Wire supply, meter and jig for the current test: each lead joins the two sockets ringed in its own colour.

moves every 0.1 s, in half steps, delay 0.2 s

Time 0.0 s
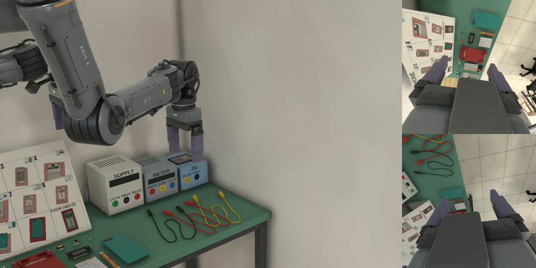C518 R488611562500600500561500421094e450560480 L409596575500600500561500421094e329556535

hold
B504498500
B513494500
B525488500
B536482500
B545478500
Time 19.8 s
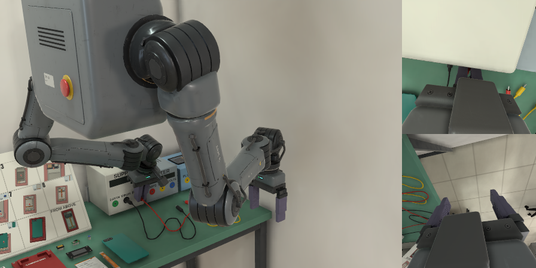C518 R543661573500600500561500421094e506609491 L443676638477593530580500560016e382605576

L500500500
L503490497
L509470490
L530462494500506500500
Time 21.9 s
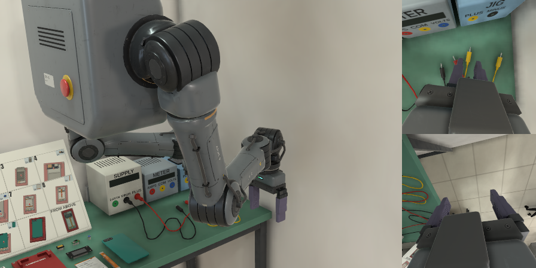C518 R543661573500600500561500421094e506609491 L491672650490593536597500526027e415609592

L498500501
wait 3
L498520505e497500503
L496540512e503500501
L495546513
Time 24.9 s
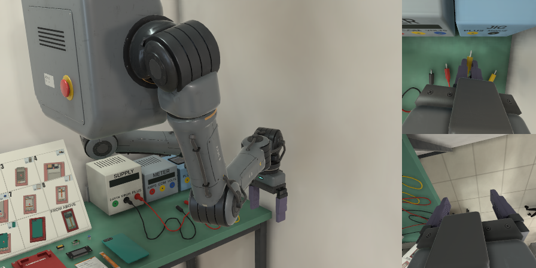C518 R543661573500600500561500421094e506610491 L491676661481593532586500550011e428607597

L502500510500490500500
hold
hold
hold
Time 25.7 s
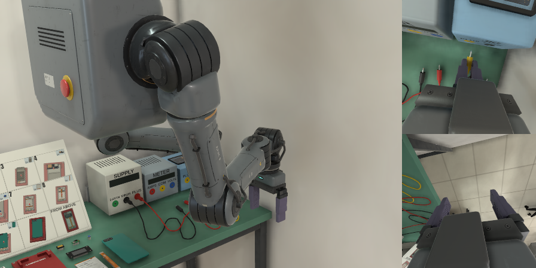C518 R543661573500600500561500421094e506610491 L490677665478593530580500560011e430606598

L486500514
L487500516
L486498519503500501500
L480500524
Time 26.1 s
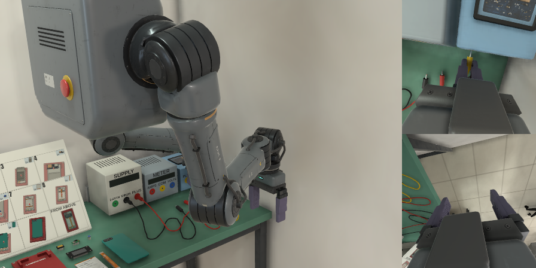C518 R543661573500600500561500421094e506610491 L487676667478593530581500559011e429606598

L476498530
L473498533503498503500
L473498533
L480498526
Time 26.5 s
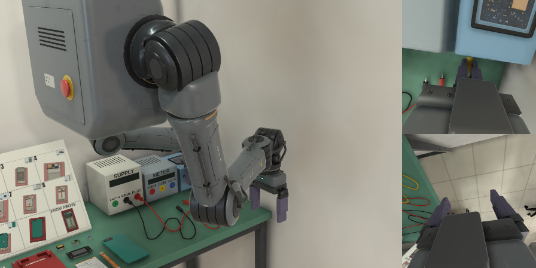C518 R544661572500600500561500421094e506610491 L486676669479593529581500559011e428606599

L488498514
L497500503503498501500
L499500498
L502500495
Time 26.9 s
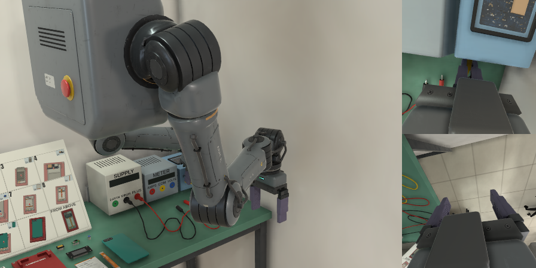C518 R544661573500600500561500421094e506610491 L485676670478593530581500559011e428606599

hold
hold
hold
L502500495498500501516
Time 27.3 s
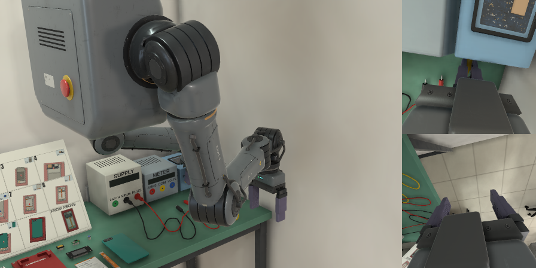C518 R543661574500600500561500421094e506610491 L485677670478593530580499560011e428606599

hold
hold
L502500495500500500500
hold
hold
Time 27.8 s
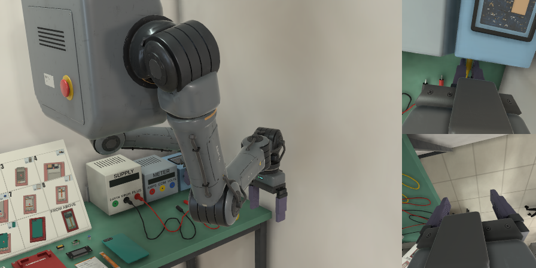C518 R543661573500600500561500421094e506610491 L485677669478593530580500560027e428606599

L503488497
L507468486
L504462464500502500500
L492472434500506500500
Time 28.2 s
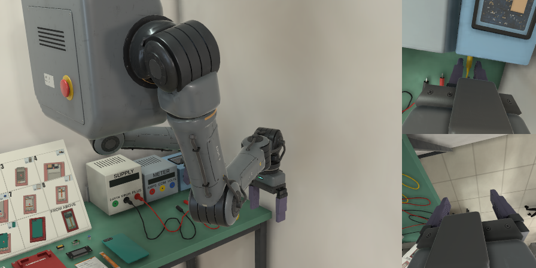C518 R543661573500600500561500421094e506610491 L486673668478593530580500560027e427606599

L479488409500508500500
L472500397500508500500
L473506399500508500500
L473512405499508503500
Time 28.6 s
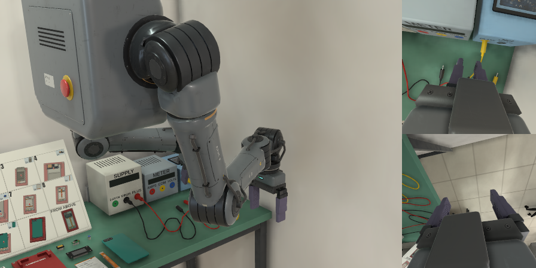C518 R543661573500600500561500421094e506610491 L483669650480593532583499555027e414608594

L478514420499508503500
L484512442500506500500
L490508465
L496504486
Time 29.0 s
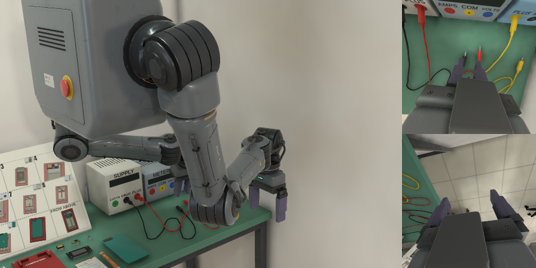C518 R543661573500600500561500421094e506610491 L478672633481593533586500550027e404608592

hold
hold
hold
L496520506498502501500
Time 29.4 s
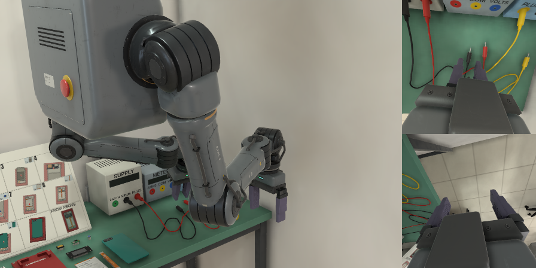C518 R543661573500600500561500421094e506610491 L478672631481593533586500550027e403608592

L494538511
L493546509
L496544506
L497538503
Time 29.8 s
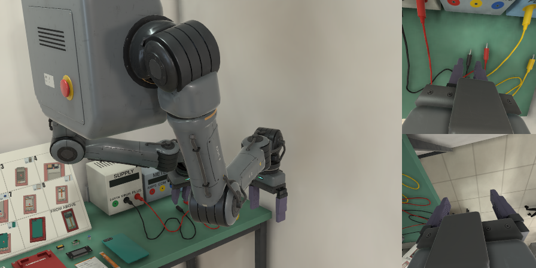C518 R543661573500600500561500421094e506610491 L477679633481593532587500549027e404609589

L499528503
L500516500
hold
hold
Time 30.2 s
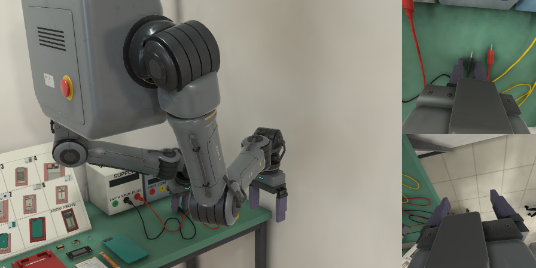C518 R543661573500600500561500421094e506610491 L477685633481593532587500550027e406610587

L500500500500500500472
hold
hold
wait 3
L500496500
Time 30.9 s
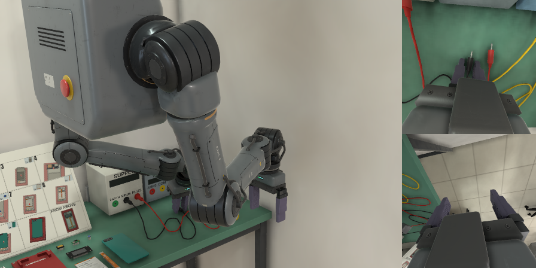C518 R543661573500600500561500421094e506610491 L477685633481593532587500549012e406610587

L500474500
L501448502
L506430510
L514428524500498500500
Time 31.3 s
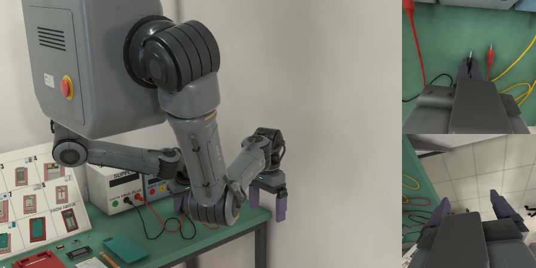C518 R543661573500600500561500421094e506610491 L477681633481593532587500549011e404609589

L534448551500494500500
L551476576500492500500
L562494587500492500500
L560498588502492499500
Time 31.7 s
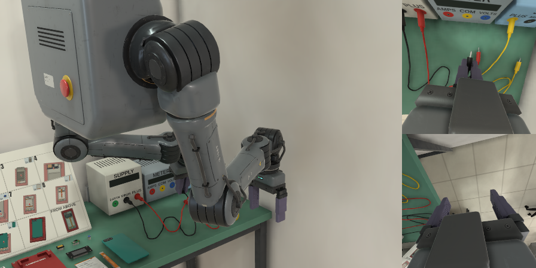C518 R543661573500600500561500421094e506610491 L482669641481593532586500552011e412608594

L558500588502490499500
L558502587500490500500
L548514573500494500500
L535526557501496497500
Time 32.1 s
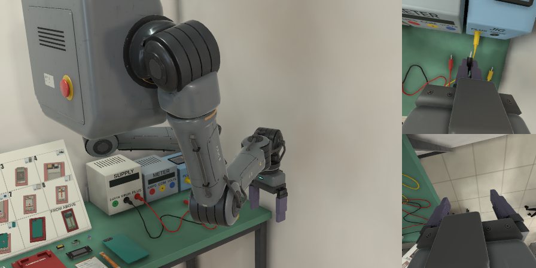C518 R543661573500600500561500421094e506610491 L494669661478593530581500558011e433604600

L516536532e540480512
L503536512e518492506
L495524504500500500500
L497508499
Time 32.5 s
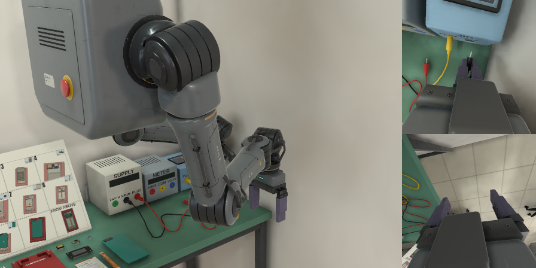C518 R543661573500600500561500421094e506609491 L501675671478593530580500560011e444600603

hold
hold
L490500502
L481500506
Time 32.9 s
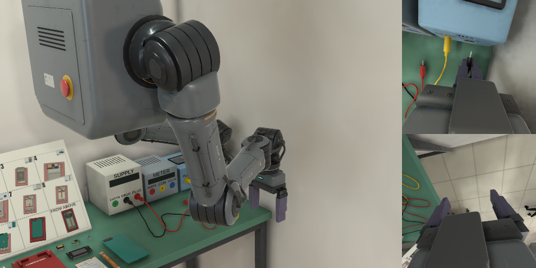C518 R543661573500600500561500421094e506609491 L500676671478593530580500560011e444600603

L478500509
L483500511
L486500514
L487500516
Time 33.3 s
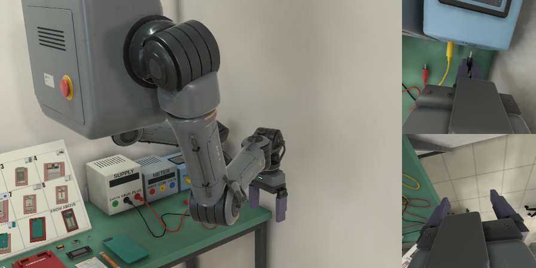C518 R543661573500600500561500421094e506609491 L497676673478593530580500560011e441601603

L484500520
L480498524503500501500
L476498530
L472498531503498503500
